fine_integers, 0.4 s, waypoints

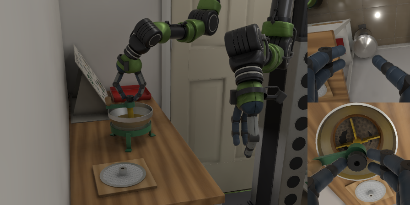R 583 104 178, -1 1 -100, -93 37 1, 29, tips 0 -26 145, 12 20 146, -12 21 146. L 387 610 208, 0 0 -100, 17 98 0, 39, tips 0 29 146, 12 -28 147, -12 -27 147. Base. Camera 737 1266 569, -19 -92 -34, -98 20 -1
58295,10402,17827,17650,-25938,-222,2916,0,-2597,14489,1152,2002,14585,-1151,2056,14601,38718,61008,20784,2740,31251,8,3940,0,2902,14562,1151,-2761,14656,-1152,-2735,14668,0,0,0

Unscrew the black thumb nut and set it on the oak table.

58451,10350,17851,3397,-31213,-79,2321,0,-2187,14585,1151,1808,14685,-1151,1761,14702,38724,60955,20802,2741,31262,-12,3997,0,2934,14591,1152,-2770,14675,-1151,-2770,14675,2,10,0
